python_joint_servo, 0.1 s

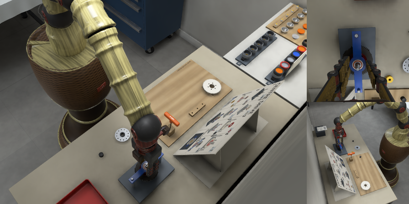R joints 20 32 23 72 0 52 79, 678 -230 108, 0 -1 -100, -99 14 0, 40. Torso joints 245. Base. Camera 908 -507 1039, -34 45 -83, 79 61 1
arm.servo_j([0.341, 0.565, 0.399, 1.259, -0.008, 0.910, 1.371])
arm.gripper.move(0.040)
torso.move(0.245)
base.move(0.000, 0.000, 0.000)

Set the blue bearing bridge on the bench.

arm.servo_j([0.341, 0.538, 0.385, 1.265, -0.007, 0.946, 1.371])
arm.gripper.move(0.031)
